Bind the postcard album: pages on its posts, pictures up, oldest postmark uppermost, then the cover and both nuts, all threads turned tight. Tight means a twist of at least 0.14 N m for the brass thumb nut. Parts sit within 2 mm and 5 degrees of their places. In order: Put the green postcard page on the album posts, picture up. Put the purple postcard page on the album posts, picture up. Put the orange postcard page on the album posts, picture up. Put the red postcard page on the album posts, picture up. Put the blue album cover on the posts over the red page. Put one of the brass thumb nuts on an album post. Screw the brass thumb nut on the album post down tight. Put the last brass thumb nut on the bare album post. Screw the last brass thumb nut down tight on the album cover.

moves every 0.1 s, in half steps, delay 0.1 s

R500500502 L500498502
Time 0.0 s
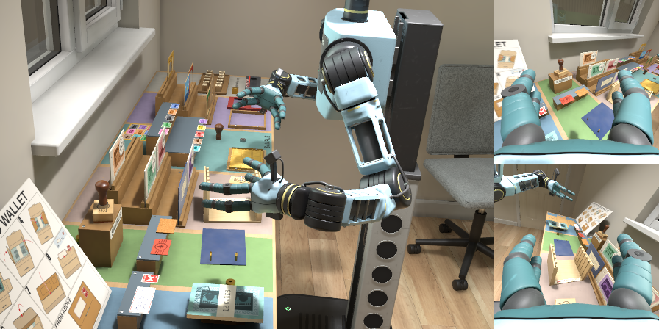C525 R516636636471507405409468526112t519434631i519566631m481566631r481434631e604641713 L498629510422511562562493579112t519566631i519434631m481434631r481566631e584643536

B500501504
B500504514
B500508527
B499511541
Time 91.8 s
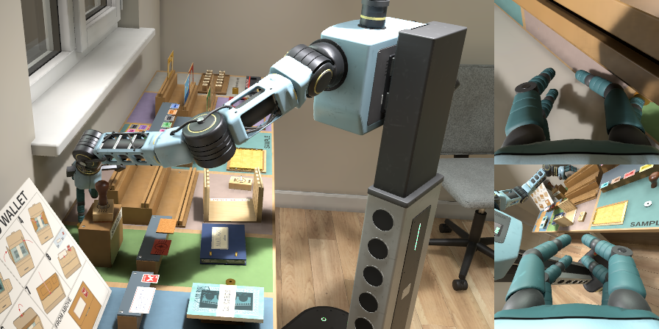C525 R578626710438545436473564572014t518485631i519515631m481515631r481485631e658627690 L404679590474578557526563427029t519506630i519461637m481461637r481590617e487615530

L531418495519496514500
L538436498509494505500
L544450503502494498500e512420461
L550452506497498494500e520450468
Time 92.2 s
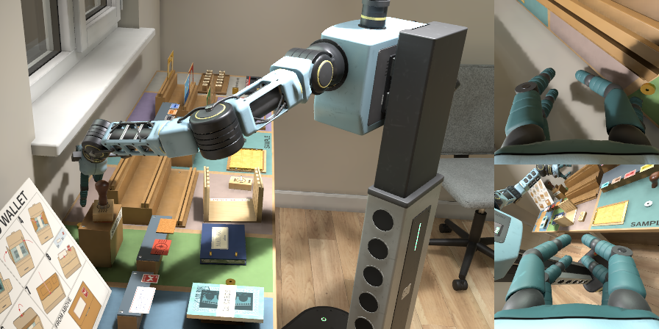C525 R578626710438545436473564572014t518485631i519515631m481515631r481485631e658627690 L407664589466568565521573435029t519506630i519461637m481461637r481588618e491604519

L552448506491502491500
L550440500487504488500
L545436495487504488500
L537440492487502488500
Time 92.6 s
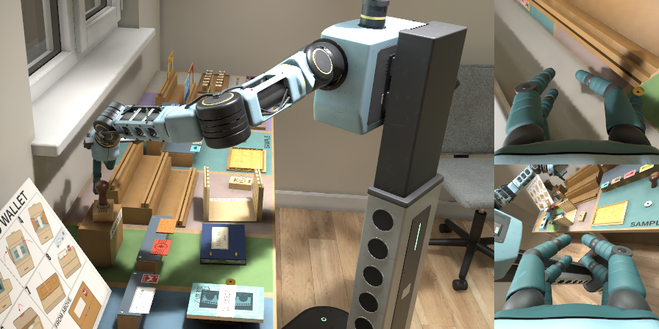C525 R578626710438545436473564572014t518485631i519515631m481515631r481485631e658627690 L414657590468571563524570433029t519506630i519461637m481461637r481588618e494599514

L531450493489502491500
L521466496
hold
hold
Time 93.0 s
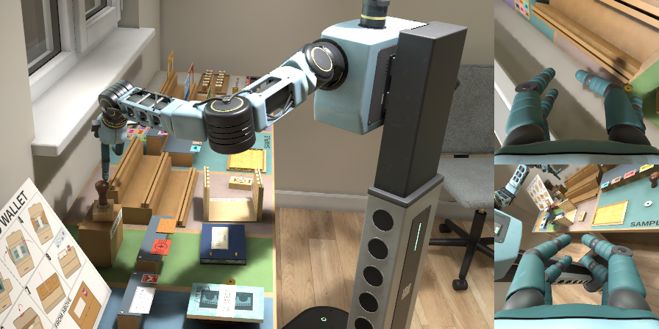C525 R578626710438545436473564572014t518485631i519515631m481515631r481485631e658627690 L420648589473577558527564428029t519506630i519461637m481461637r481588618e497600513

hold
hold
hold
Le504520502
Le505538507
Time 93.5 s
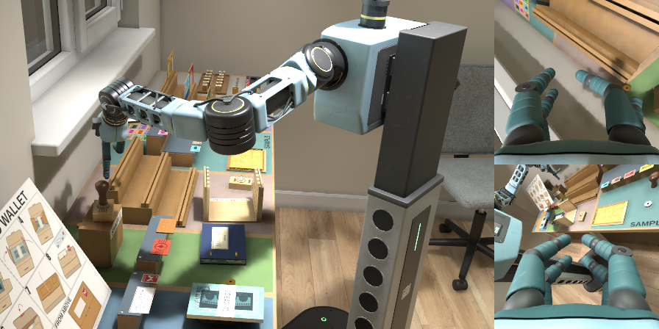C525 R578626710438545436473564572014t518485631i519515631m481515631r481485631e658627690 L421647589474578557527563427029t519506630i519461637m481461637r481588618e497600513

L502498498e509554511
Le508558515
Lt500509500i500486496m500486496r500480511e508558519
L498506496494504501500t500519492i500488494m500488494r500466513
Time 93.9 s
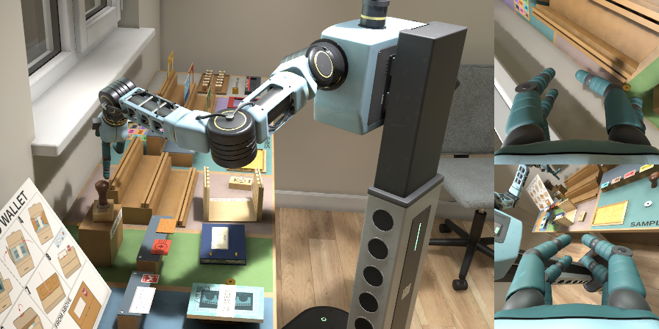C525 R578626710438545436473564572014t518485631i519515631m481515631r481485631e658627690 L421647589474578557527563427029t519506630i519460637m481461637r481588618e499607514

L495514491488506503500t500521483i500491495
L493520487481508506500t500515484i500500497m500500497r500478505
L492522485477508507500t500505488i500507496m500507494r500485501
L490522485475508509500t500498493i500509493m500510491r500487500
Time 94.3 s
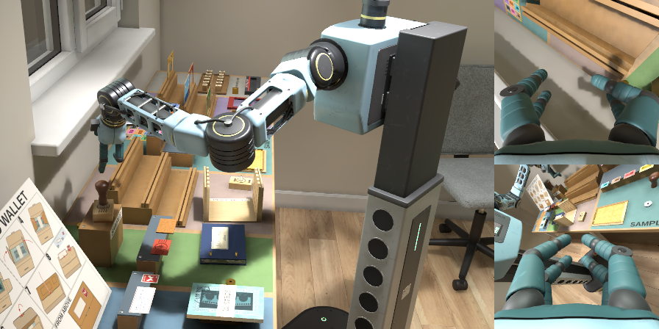C525 R578626710438545436473564572014t518485631i519515631m481515631r481485631e658627690 L420649587474581552524558422059t519527614i519451632m481452632r481555631e498610516

L489522487475508509500t500499497i500512487m500514485r500488495
L489522487475508511500t500498498i500516483m500515484r500487488
L489522487477508511500i500513485m500513486r500483482
L491522487477506509500i500510489m500510490r500486484
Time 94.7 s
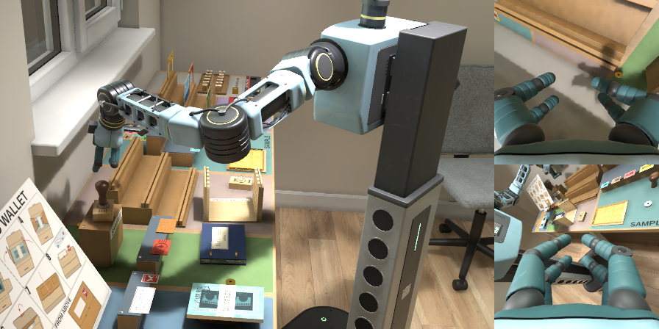C525 R578626710438545436473564572014t518485631i519515631m481515631r481485631e658627690 L418654585472586542517547413041t519525610i519467618m481468617r481539624e495606516

L491522487475506509500i500506493m500503496r500489488
L491522489475506509500i500502497m500503498r500493493
L491522489475508509500i500502498m500502499r500497497e479464510
L489522487475506509500i500501500m500501500r500499500e481474512
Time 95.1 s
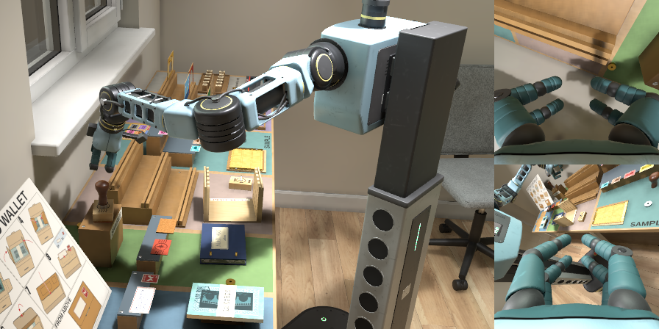C525 R578626710438545436473564572014t518485631i519515631m481515631r481485631e658627690 L416658583468590530511535407033t519524609i519475610m481475610r481526610e492601517

L490522485475506509500t500497498i500504498m500503498r500497499e482490514
L490524485475506509500t500500499i500501500m500500499r500499499e486506515
L489524487475506509500t500501500r500499499
L489528487475504509500
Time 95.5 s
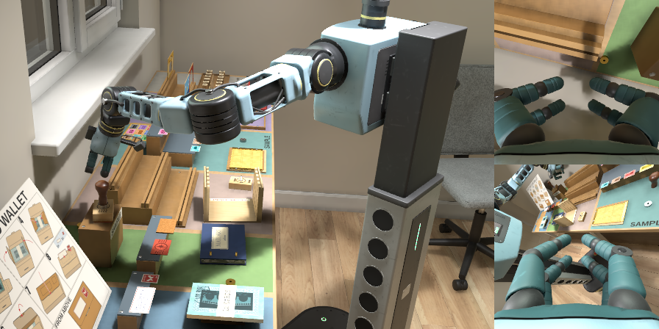C525 R578626710438545436473564572014t518485631i519515631m481515631r481485631e658627690 L414661581465591520506524403030t519523608i519477609m481476609r481524609e489598519

L487530488475504509500
L485534490477504509500
L481538492479502510500
L479540494481502508500
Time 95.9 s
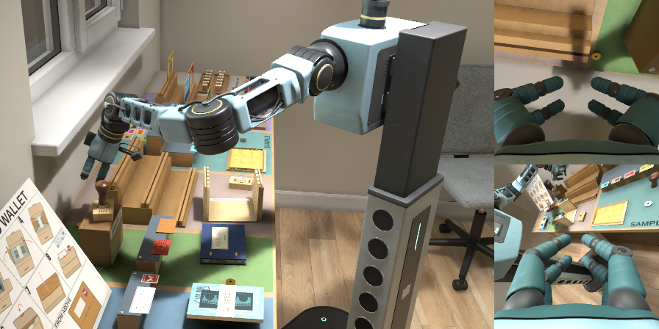C525 R578626710438545436473564572014t518485631i519515631m481515631r481485631e658627690 L411667578460591507502508400032t519524609i519477609m481476609r481524609e488605522

L478542496483502504500
L481540494486506498500
L479536492489512493500
L480534486491516487500
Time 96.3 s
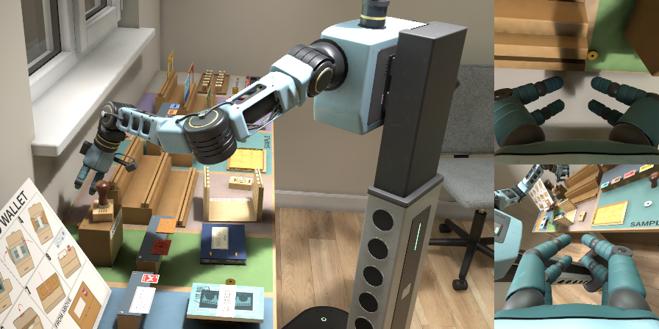C525 R578626710438545436473564572014t518485631i519515631m481515631r481485631e658627690 L407674577459591499500499400032t519524609i519476609m481476609r481524609e487612527

L478532481494520481500
L482534478498516484500
L487538476503512490500
L491540477505506494500
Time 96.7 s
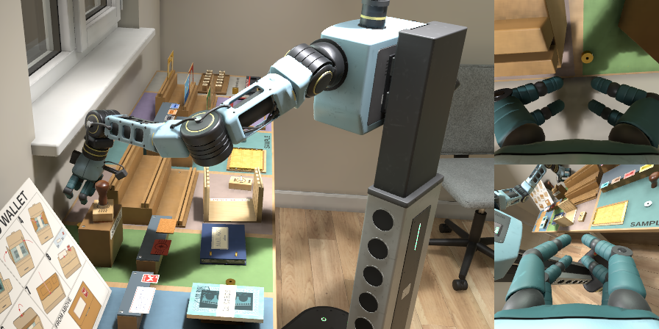C525 R578626710438545436473564572014t518485631i519515631m481515631r481485631e658627690 L403680574468595500490497401032t519524609i519476609m481476609r481524609e485616533

L492538479504504498500
L494528485
L497516492502502500500
hold
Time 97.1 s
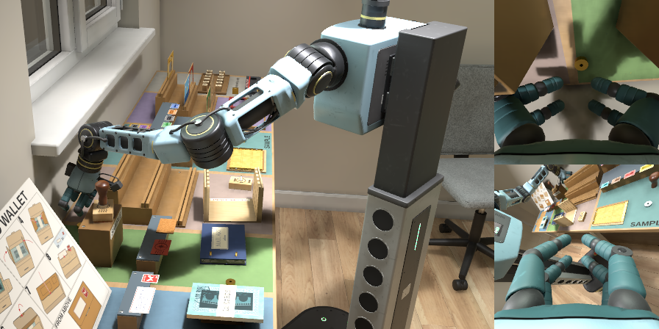C525 R578626710438545436473564572014t518485631i519515631m481515631r481485631e658627690 L402686571469595503487499401032t519524609i519476609m481476609r481524609e485618535

hold
hold
L500504500
L498512500502498500500
L496522500
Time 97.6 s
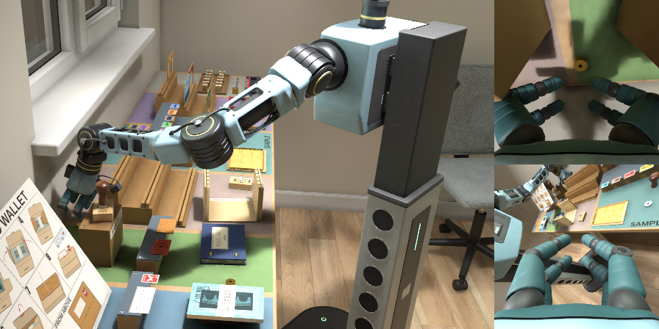C525 R578626710438545436473564572014t518485631i519515631m481515631r481485631e658627690 L402687571469595504487499401032t519524609i519476609m481476609r481524609e485618535

L496526498
L496530496
L497530494
L499528494
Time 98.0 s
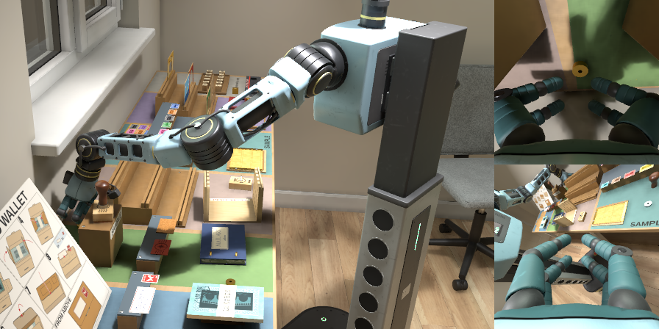C525 R578626710438545436473564572014t518485631i519515631m481515631r481485631e658627690 L401691571469595504488500401032t519524609i519476609m481476609r481524609e485620537

L499524494
L499518494
L498514496
L498510496
